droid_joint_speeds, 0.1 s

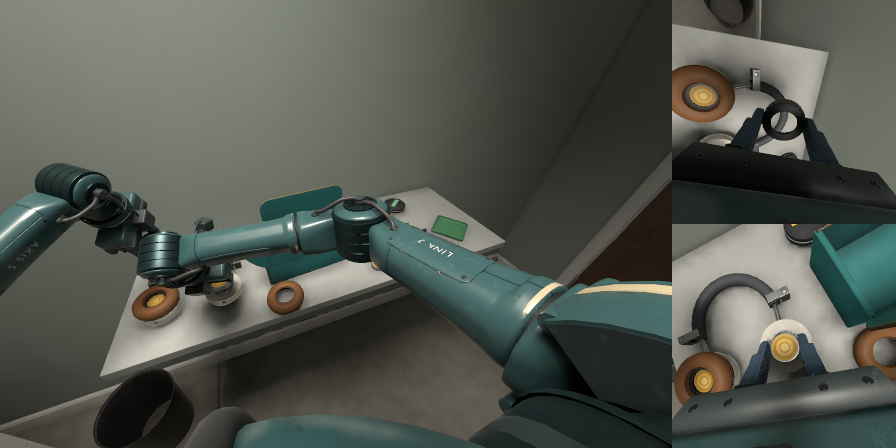R joints 79 -5 -92 71 -131 87 93, 540 80 64, 49 -13 -86, -25 -97 0, 38. L joints 68 29 -53 76 -130 87 116, 642 203 136, 42 -2 -91, 90 -15 42, 55. Torso joints 358. Base. Head -23 38. Camera 109 -34 498, 73 -31 -61, -39 -92 0

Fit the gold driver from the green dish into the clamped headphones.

[-0.01, -0.07, 0.04, -0.22, 0.14, -0.01, -0.19, 0.70, 0.00, 0.00, 0.00, 0.00, 0.00, 0.00, 0.00, 0.58, 0.000, 0.000, 0.000, 0.00, 0.00, 0.00]
